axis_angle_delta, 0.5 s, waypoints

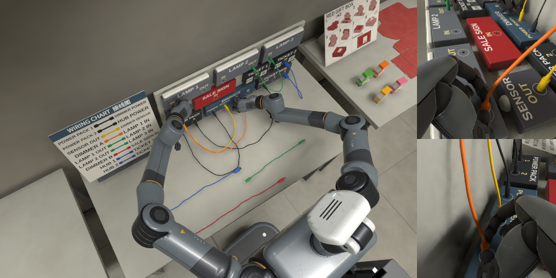R 710 -307 41, 78 -18 -60, 20 98 -3, 0, tips 16 33 107, 25 55 109, 6 45 63, -14 43 57. L 745 22 255, 80 5 -60, -3 100 4, 0, tips 15 -34 107, 25 -55 109, 6 -45 64, -14 -42 56. Base. Camera 162 286 1279, 34 -26 -90, -60 -80 0

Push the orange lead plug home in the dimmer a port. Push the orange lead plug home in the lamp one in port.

right position: 0.7 -0.2 0.0; rotation: 0.99 -0.07 -0.13 2.6; gripper: 0.0; thumb: 0.6 2.4 -1.3; index: -0.1 -2.3 -1.8; middle: 0.0 0.0 0.0; ring: 0.0 0.0 0.0
left position: 0.5 0.0 0.0; rotation: -0.98 0.15 0.14 2.1; gripper: 0.0; thumb: 0.7 -2.3 -1.3; index: -0.2 2.3 -1.9; middle: 0.0 0.0 0.0; ring: 0.0 0.1 0.1
